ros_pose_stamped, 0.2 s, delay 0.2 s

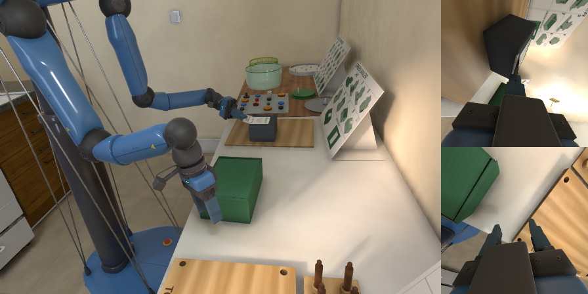R 547 -317 923, 17 -1 -98, 75 -65 14, 60. L 499 343 898, 83 -48 -29, 33 0 94, 0. Base. Camera 790 -878 1426, -28 84 -47, 96 26 -11
right_pose: {position: {x: 0.5469, y: -0.3171, z: 0.9227}, orientation: {x: 0.904, y: 0.419, z: 0.077, w: 0.039}}
right_gripper: {position: 0.0597}
left_pose: {position: {x: 0.4986, y: 0.3432, z: 0.8983}, orientation: {x: 0.658, y: 0.459, z: 0.255, w: 0.539}}
left_gripper: {position: 0.0003}
base: {forward: 0.0000, left: 0.0000, turn_left: 0.000}

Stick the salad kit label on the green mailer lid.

right_pose: {position: {x: 0.5474, y: -0.3165, z: 0.9225}, orientation: {x: 0.904, y: 0.419, z: 0.077, w: 0.040}}
left_pose: {position: {x: 0.5008, y: 0.3435, z: 0.9180}, orientation: {x: 0.658, y: 0.463, z: 0.252, w: 0.538}}
left_gripper: {position: 0.0004}
base: {forward: 0.0000, left: 0.0001, turn_left: 0.000}
